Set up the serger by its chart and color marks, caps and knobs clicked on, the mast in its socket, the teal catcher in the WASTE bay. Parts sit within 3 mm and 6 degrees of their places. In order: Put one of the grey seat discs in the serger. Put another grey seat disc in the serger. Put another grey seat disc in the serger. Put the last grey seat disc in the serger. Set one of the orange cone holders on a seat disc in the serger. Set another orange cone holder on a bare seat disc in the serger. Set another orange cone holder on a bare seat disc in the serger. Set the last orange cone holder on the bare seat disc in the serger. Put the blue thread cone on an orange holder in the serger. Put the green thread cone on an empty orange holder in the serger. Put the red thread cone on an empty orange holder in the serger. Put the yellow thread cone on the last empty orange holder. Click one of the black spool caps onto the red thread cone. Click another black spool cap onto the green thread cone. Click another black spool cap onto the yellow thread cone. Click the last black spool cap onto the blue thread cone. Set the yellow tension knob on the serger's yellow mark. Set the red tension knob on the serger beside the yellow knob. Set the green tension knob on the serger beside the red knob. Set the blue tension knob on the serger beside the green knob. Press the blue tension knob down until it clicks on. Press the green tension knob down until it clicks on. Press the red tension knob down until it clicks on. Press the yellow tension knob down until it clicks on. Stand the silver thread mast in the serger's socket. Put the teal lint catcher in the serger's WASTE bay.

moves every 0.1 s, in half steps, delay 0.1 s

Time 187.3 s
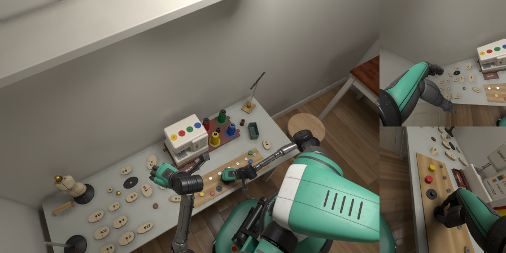C562 R542872355500600500402500518008t515532625i515566625m507543574r490540566l479539559e641804389 L475724316500600499579499438096t515512623i521394624m504394625r487393622l472396602e487738244

Rt501508498i501491498r500500499
Rt502520492i503477493m500500497r500500497l500501498
Rt504531484i506466486l501500497
R500490503t505534483i507464484m500500497r500500497l501500497
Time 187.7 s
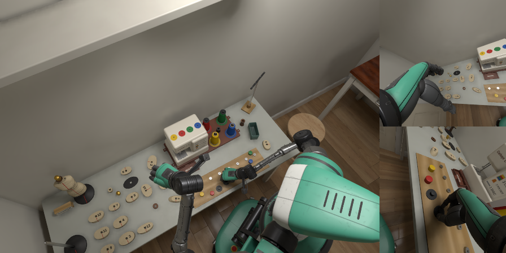C562 R542871355500600500402500518006t515535625i515567626m507543574r490540565l479539559e641804389 L475725316500600499579499438096t515512623i521394624m504394625r487393622l472396602e487738244

R501470504m500500497r500500497l501500498
R495444518500506500500t504531485i506467486m500500497r500500497l500500498e499474520
R492426538500512500500t502524490i504475491m500500497r500500497l500500498
R490422559500516500500t501517494i503482495m500500497r500500497l500500498
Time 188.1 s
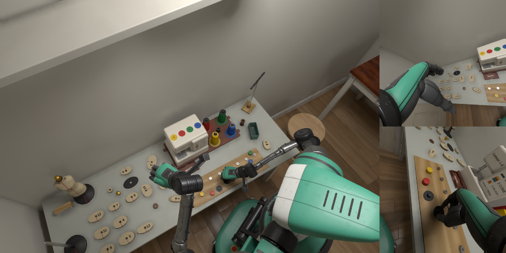C562 R542865357500600500402500520006t516534625i515566626m507544569r490540561l479539555e641801391 L475724316500600499579499438096t515512623i521394624m504394625r487393622l472396602e487738244

R489430573500520500500m500500497l500501498
R486438585500524500500m500500497r500501497l500501498
R488442589500526500500m500500497l500501498
R489444590500526500500
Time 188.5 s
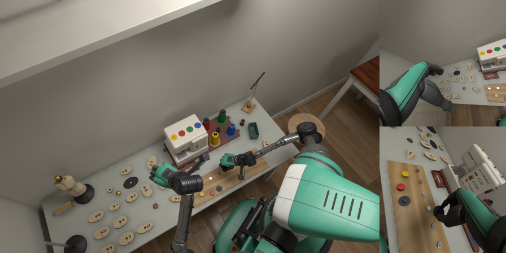C562 R539850372500600500406500534006t516535625i515567626m507544566r490540558l479540553e642793395 L475725316500600499579499438096t515512623i521394624m504394625r487393622l472396602e487738244

R486446590500528500500m500501498r499501499l500501499
R486448593501528499500
R485450592501528499500
R483454593503526500500r500502499l500501500
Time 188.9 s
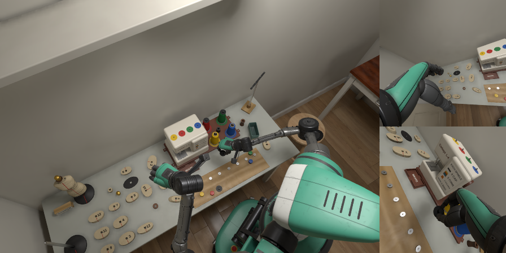C562 R536838391500600500415500552006t516535625i515567626m507544563r490542556l478541551e641788398 L475724316500600499579499438096t515512623i521394624m504394625r487393622l472396602e487738244

R479462594501524501500e474488511
R473478591500520500500
R468500583500516500500
R470520564503512500500t501518493i503480493
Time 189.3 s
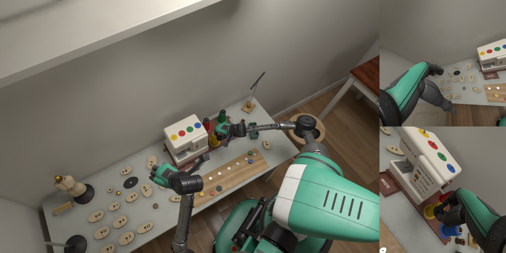C562 R532831412500600500425500567006t516535625i515567626m507545563r490543556l478542551e636786400 L475725316500600499579499438096t515512623i521394624m504394625r487393622l472396602e487738244

R476532542503506500500t502522491i504477491
R484530521t502525490i504473490
Rt503529487i505471488
Rt502527488i504472489
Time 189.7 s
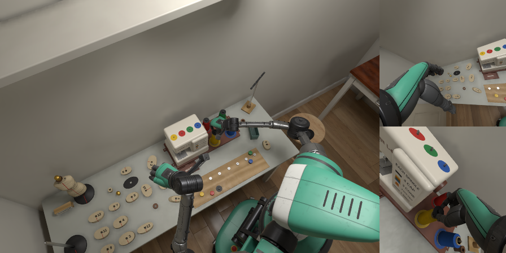C562 R526836422501600500429500571006t516534625i515566626m507545563r490543556l478542551e629789400 L475725316500600499579499438096t515512623i521394624m504394625r487393622l472396602e487738244

Rt502519493i504480494m500501499l500500499
Rt501517494i503482495
hold
R501502501m500500501l501500500
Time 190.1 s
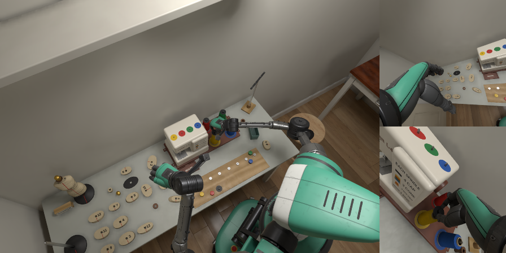C562 R526836422500600501429500571007t516534625i515566626m507545562r490543556l478542550e630790400 L475724316500600499579499438096t515512623i521394624m504394625r487393622l472396602e488738244

R506508500499500501500
R510514499498500504500
R509516497
R504518499499500501500
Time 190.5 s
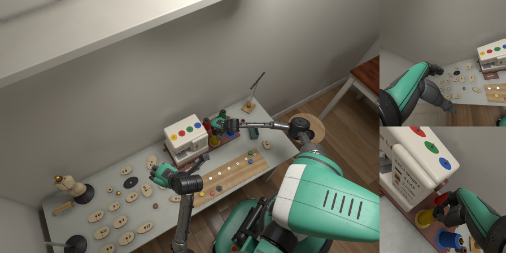C562 R527838422499600500429499571007t515534625i515566626m507545563r490543556l478542550e631790399 L475725316500600499579499438096t515512623i521394624m504394625r487393622l472396602e487738244

R500522500
R499526499
R501532499t502519493i503481493
R501540499t503523491i504478492
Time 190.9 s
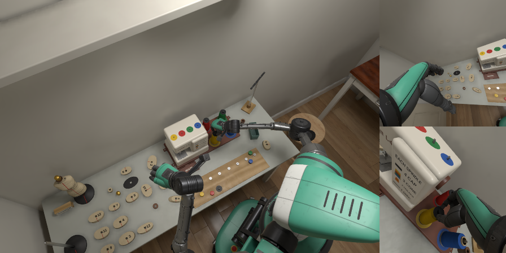C562 R527841422498600500429498571007t515533625i515565626m507545563r490543556l478542550e632791399 L475724316500600499579499438096t515512623i521394624m504394625r487393622l472396602e487738244

R501540499t503527489i505475490
R501538499t503530487i505472488
R501528499t504533485i505468486
R499518496t503536483i504466484
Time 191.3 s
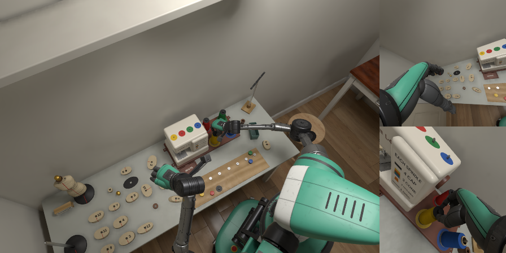C562 R528841422497600501430497571007t516533625i517565626m507545563r490543556l478542550e632791399 L476724315500600500579500438096t515512623i521394624m504394625r487393622l472396602e487738244

R499508496
R501498499
R501496499
hold
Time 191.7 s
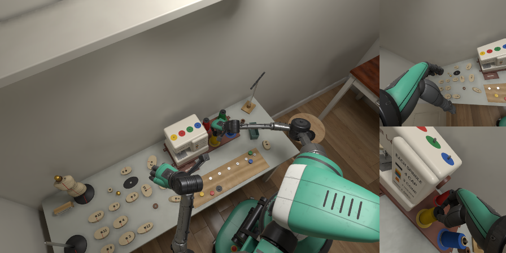C562 R527841422498600500429499571007t515533625i515565626m507545563r490543556l478542550e632791399 L474725316500600499579499438096t515512623i521394624m504394625r487393622l472396602e487738244

hold
Rt504532485i506469486m499499501r500499501l500499501
Rt502516493i503482493m499499504r500498504
Rt501496499i501499499m500499508r500498507l501498504
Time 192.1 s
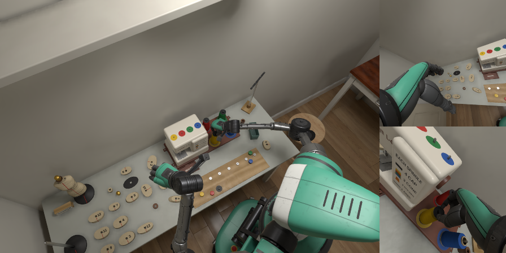C562 R527841422498600500429499570007t515534625i515566626m507545563r490543556l478542550e632791399 L475724316500600499579499438096t515512623i521394624m504394625r487393622l472396602e487738244

Rt500489500i500505500m500499509r500498508l501498505
Rt500488500i500506500
Rm500499503r500499503l500499503
R500500500t500497500i500501500m500500502r500500502
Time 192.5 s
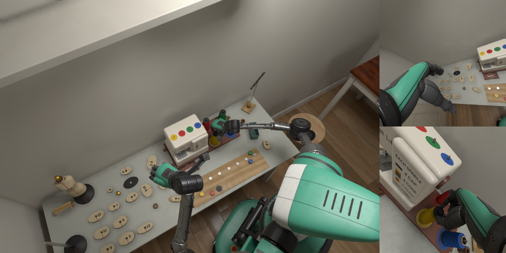C562 R527841422498600500429499571016t515525624i515570625m506543572r490540564l479539556e632791399 L475724316500600499579499438096t515512623i521394624m504394625r487393622l472396602e487738244

Rl500500502
R501490499
R503470497t500501500l500500502
R510456479e513478507
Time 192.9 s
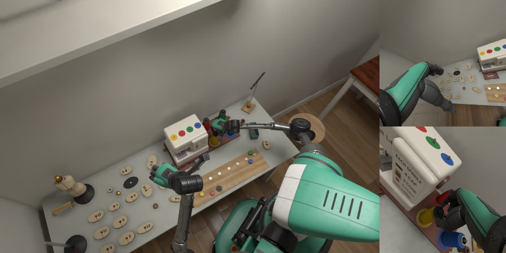C562 R527840421499600500429499571020t515522624i515571625m506543574r490540566l478539558e632791399 L475725316500600499579499438096t515512623i521394624m504394625r487393622l472396602e488738244

R524452450500498500500
R530462424500496500500
R525478405500494500500
R514490396499492499500
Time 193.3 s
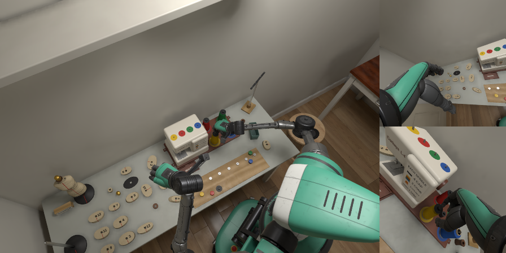C562 R532831412498600500428499570019t515523624i515571625m506543574r490540566l478539559e637786400 L475725316500600499579499438096t515512623i521394624m504394625r487393622l472396602e487737244

R502502391499492499500
R492514389499492499500
R485520391500490497500
R482524393500490497500e451538486
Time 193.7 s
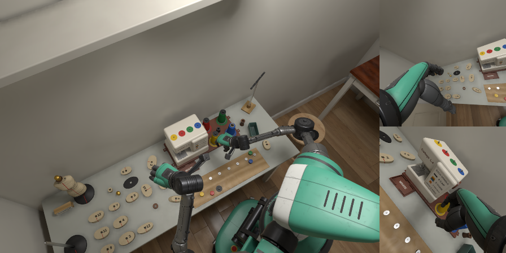C562 R533831389498600500424499565019t515523624i515571625m506543574r490540566l478539559e635790398 L475725316500600499579499438096t515512623i521394624m504394625r487393622l472396602e487737244

R482528396500490500500
R484534399500492500500
R487538399500492500500
R493546402500492500500
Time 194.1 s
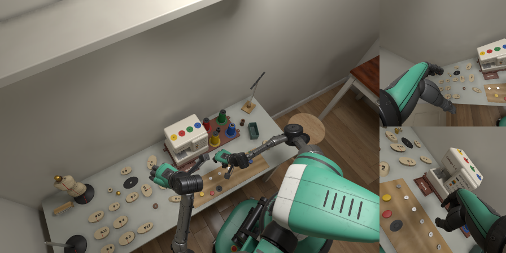C562 R530836369499600500420499560019t515523624i515571625m506543574r490540566l478539559e624799394 L475725316500600499579499438096t515512623i521394624m504394625r487393622l472396602e487738244

R501554408500494500500
R509556428499496499500e484530471
R508552456e495518483
R506538480
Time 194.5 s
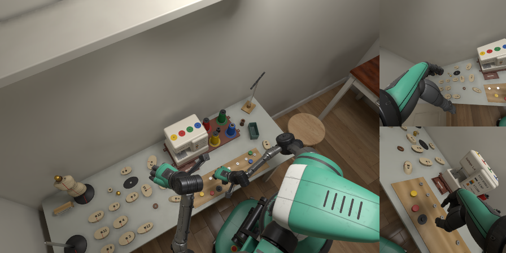C562 R529848348500600500417500556019t515523624i515571625m506543574r490540566l478539559e618808386 L475724316500600499579499438096t515512623i521394624m504394625r487393622l472396602e487737244

R503518494
hold
hold
R500520500
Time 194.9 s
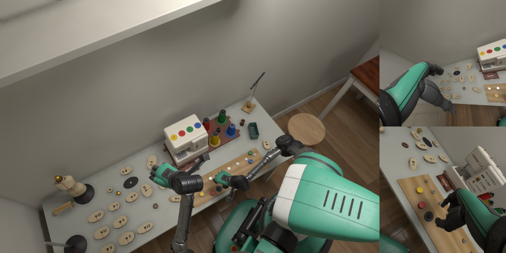C562 R530853345500600500417500556019t515523624i515571625m506543574r490540566l478539559e618810385 L475724316500600499579499438096t515512623i521394624m504394625r487393622l472396602e487738244

R500544500
R500564500
R500572500
R500564500
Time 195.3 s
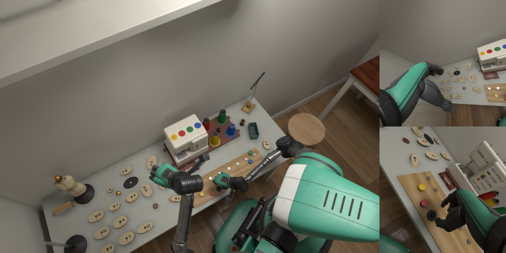C562 R530859345500600500417500556019t515523624i515571625m506543574r490540566l478539559e620812383 L475725316500600499579499438096t515512623i521394624m504394625r487393622l472396602e487738244

R500546500501498501500
R500524500e500500500
hold
hold
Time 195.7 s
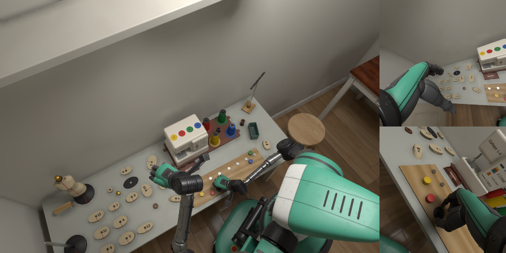C562 R530872345500600500417500556019t515523624i515571625m506543574r490540566l478539559e620813381 L475725316500600499579499438096t515512623i521394624m504394625r487393622l472396602e487738244

hold
hold
R501500499
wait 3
Rt500504500i500495500
hold
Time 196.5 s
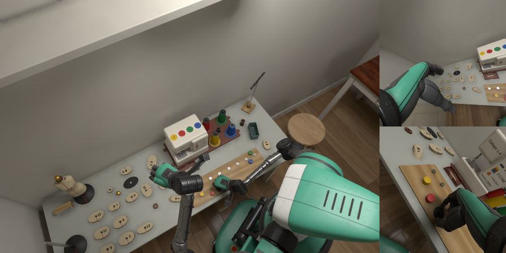C562 R530872345500600500417500556019t515523624i515571625m506543574r490540566l478539559e620813381 L475725316500600499579499438096t515512623i521394624m504394625r487393622l472396602e487738244

Rt500504500i500495500
Rt500504500i500499500
Rt500504500
Rt500504500
Rt500505500
hold
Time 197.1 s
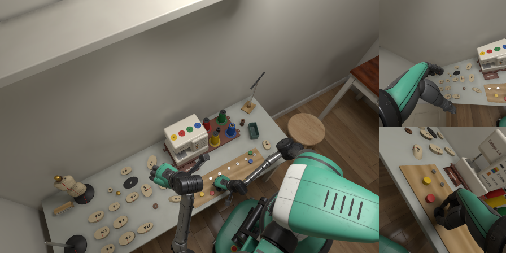C562 R530872345500600500417500556011t515529624i515568626m506543574r490540566l478539559e620813382 L475724316500600499579499438096t515512623i521394624m504394625r487393622l472396602e487738244

Rt500505500
Rt500505500
Rt500504500
Rt501513496i501486497m500500499r500500499l501500499
Rt503524490i504474491m500500497r500500497l501501498
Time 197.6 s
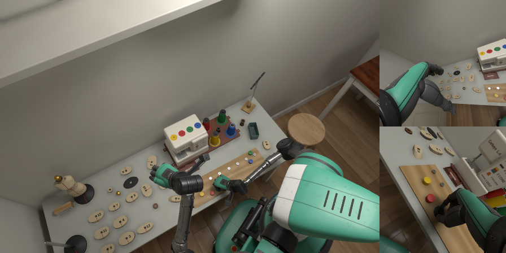C562 R530871345500600500417500556007t515533625i515567626m506543574r490540566l478539559e620813382 L475724316500600499579499438096t515512623i521394624m504394625r487393622l472396602e487738244

R500502500t504533483i506465484l501501497
R501490501i506466484m500500497r500500497
R503470506m500500497r500500497l500500498
R505450526t507526489i504473488m500500497r500500497l500500498
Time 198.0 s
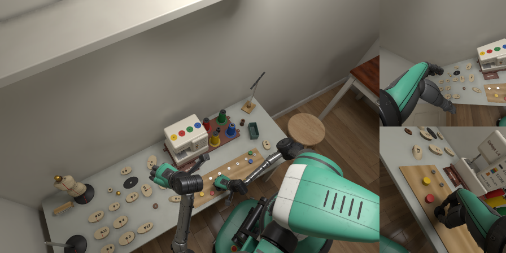C562 R530870345500600500417500556006t511534624i516566626m507543571r490540563l479540556e620813382 L475725316500600499579499438096t515512623i521394624m504394625r487393622l472396602e487738244

R513438551500496500500t505518494i502480493m500500497r500500497l500500498
R519436570500492500500t505514495i499484494m500500497r500500497l500501498
R522440581499492499500t506516495i497483494m500500497l500501498
R524446587499492499500m500500497r500501497l500501498e552432547
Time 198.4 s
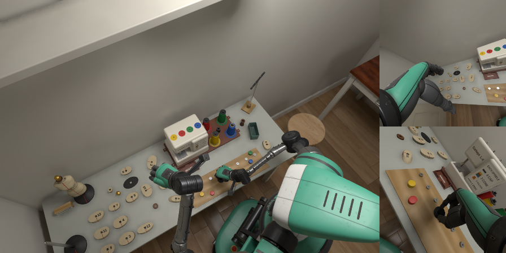C562 R533857357500600500415499553006t513533624i516565625m507543567r490540559l479540553e626806389 L475725316500600499579499438096t515512623i521394624m504394625r487393622l472396602e487738244

R524450590500490500500t503515495i502485495m500500497l500501498e557426543
R524452590500488500500m500501498
R524454590500488500500r499501499
R526456591500488500500m500501499
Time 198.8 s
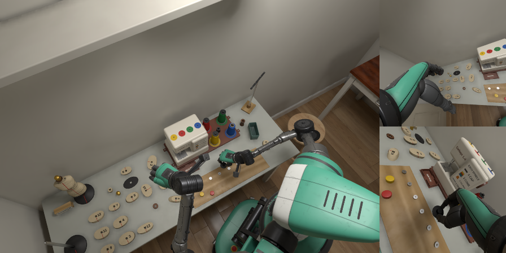C562 R538847376500600500411500546007t515533624i515565625m507544563r490541557l478542551e638791398 L475725316500600499579499438096t515512623i521394624m504394625r487393622l472396602e487737244

R526456594500488500500
R526458594500488500500r500502499
R526460594499488499500
R526462594499488499500t502519493i503482494
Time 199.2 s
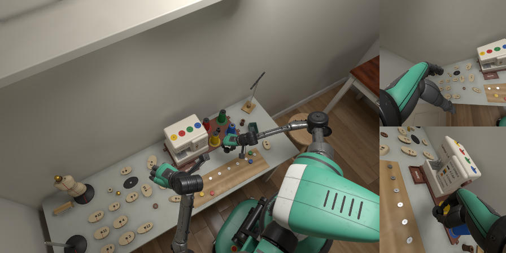C562 R544838396500600500407499537007t515533624i515565625m507545563r490543556l478542551e649778400 L475725316500600499579499438096t515512623i521394624m504394625r487393622l472396602e487737244

R526462594500488500500t502517494i503483495
R527468596500488500500t502521492i503480493
R527474596500490500500t503524490i504477491
R527490596500492500500t503527489i504473489
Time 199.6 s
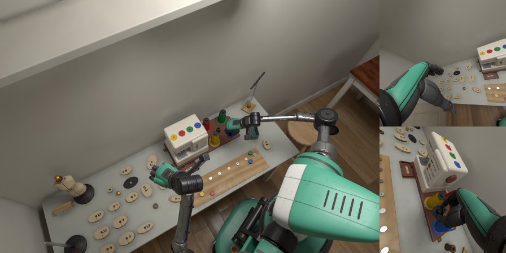C562 R548831414500600500404500530007t515533624i516565625m507545563r490543556l478542551e656769399 L475725316500600499579499438096t515512623i521394624m504394625r487393622l472396602e487737244

R527510590500492500500t504530487i505470487
R522528573t504533484i501467484
R513538546i501468484
R506532521501498499500
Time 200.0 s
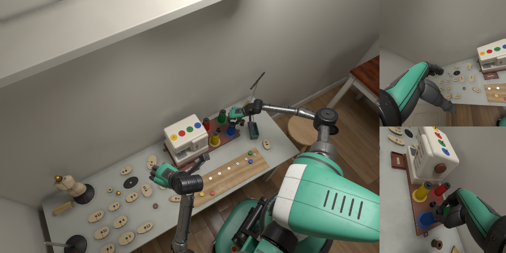C562 R554833435499600500403499525007t515533624i516564625m507545563r490543556l478542551e655769400 L475725316500600499579499438096t515512623i521394624m504394625r487393622l472396602e487737244

R504514507
Rt503527489i503474489
Rt502518493i502482493m500501499r500500499l500501499
Rt502515494i503486495
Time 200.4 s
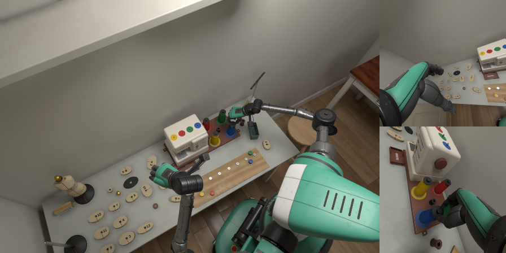C562 R554836436500600500403500524007t515533624i515564625m507545562r490543556l478542551e654771400 L475724316500600499579499438096t515512623i521394624m504394625r487393622l472396602e487737244

R500502500499500501500t502515495
R500504503497500503500m500500501
R501506507494500503500
R501506507493500504500
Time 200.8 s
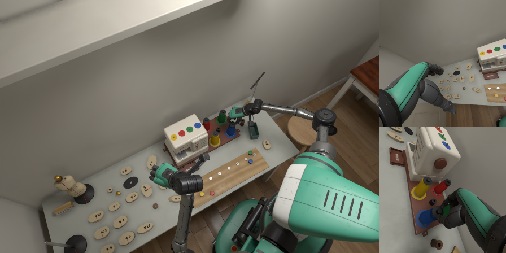C562 R554837436499600499403499524008t515533624i516565625m507546562r490543555l478543550e654771400 L475725316500600499579499438096t515512623i521394624m504394625r487393622l472396602e487737244

R501506504493500504500
R503508506
R501512504497500500500
R501514501
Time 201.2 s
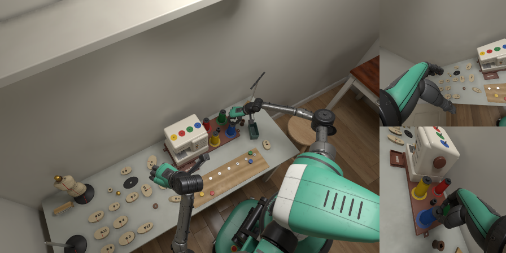C562 R555839438497600495403498524008t515533624i516565625m507546563r490543555l478543550e654772400 L475725316500600499579499438096t515512623i521394624m504394625r487393622l472396602e487737244

R500518500499500501500
R499522499
R500526497
R501536499t502520493i502483494r500500501l501499501
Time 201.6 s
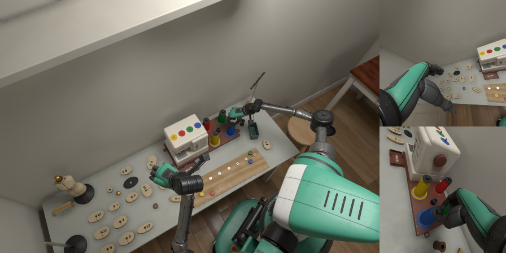C562 R554841438496600494403497524008t515532624i516564625m507546563r490543555l478543550e653773400 L475724316500600499579499438096t515512623i521394624m504394625r487393622l472396602e487737244

R501540499t503523491i503479492
Rt503527489i503477491
R503532497t504530487i504474489
R501522499t505534485i506471487
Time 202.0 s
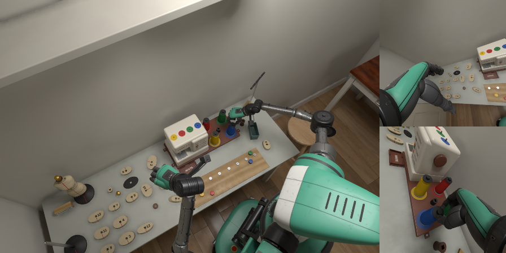C562 R554841438495600495403496524008t514531624i515563624m507546563r490543556l478542551e652774400 L475724315500600500579500438096t515512623i521394624m504394625r487393622l472396602e488737243

R501512499t505535484i506469486
R503500497
R501496499
R501496499
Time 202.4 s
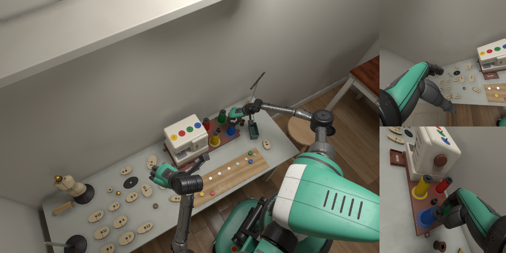C562 R554841438496600494403498524008t514532624i515564625m507546563r490543556l478542551e653773400 L475725316500600499579499438096t515512623i521394624m504394625r487393622l472396602e487738244

hold
hold
hold
Rt504530487i505472488m500499501
Rt502514495i502486495m500499504r500498503l501498502
